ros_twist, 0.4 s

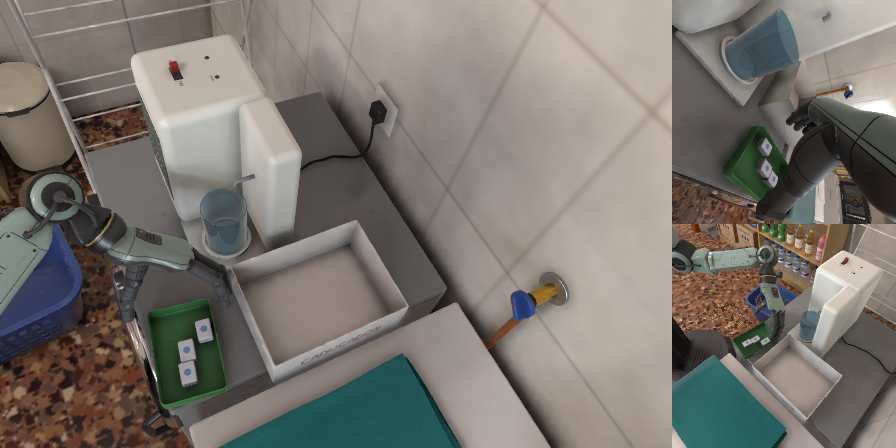R 580 -221 89, -43 -32 -85, 59 -81 0, 115, tips 19 -20 144, 27 132 145, 5 132 146, -16 134 141. Camera 301 -485 917, 54 6 -84, 31 -94 13

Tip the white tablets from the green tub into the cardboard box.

twist: {linear: {x: -0.001, y: 0.001, z: -0.015}, angular: {x: -0.01, y: 0.01, z: -0.01}}
gripper: {position: 0.115}
thumb: {thumb_x: 0.000, thumb_y: 0.000, thumb_z: 0.000}
index: {index_x: 0.000, index_y: 0.000, index_z: 0.000}
middle: {middle_x: 0.000, middle_y: 0.000, middle_z: 0.000}
ring: {ring_x: 0.000, ring_y: 0.000, ring_z: 0.000}
